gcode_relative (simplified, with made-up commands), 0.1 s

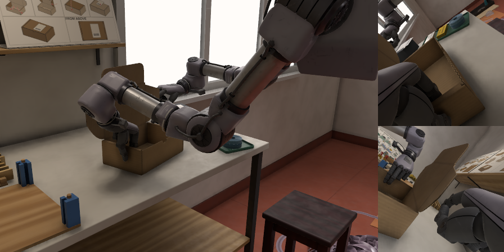R 645 -210 100, 21 53 -82, 30 77 57, 0, tips 33 79 94, 26 110 121, 5 40 64, -11 38 58, -27 36 55. L 543 114 50, 2 -6 -100, 0 100 -6, 3, tips 14 -33 123, 21 -50 125, 5 -51 124, -12 -43 56, -28 -40 51. Base. Camera -89 908 472, 45 -84 -31, -88 -48 3

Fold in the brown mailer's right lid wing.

T1 G91 G1 X-10.4 Y0.7 Z-0.2
T2 G91 G1 X0.0 Y0.0 Z0.0 A0.0 B0.0 C0.0 S0.0
